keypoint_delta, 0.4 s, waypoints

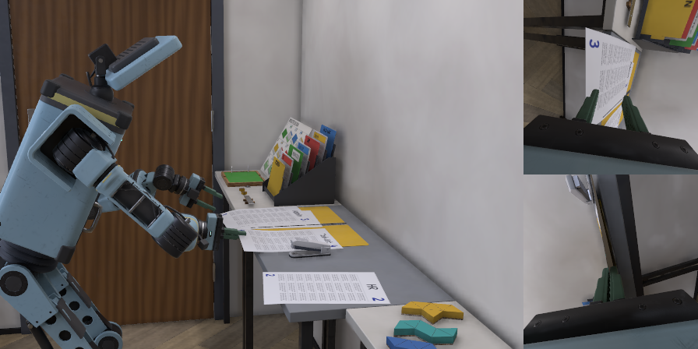R -60 623 1945, 97 16 18, -16 99 -2, 2. L -163 576 2186, 86 47 20, 48 -88 2, 42. Base. Camera 641, 0 21 98, 100 -1 0

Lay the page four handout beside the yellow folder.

R497504500501494500501503500
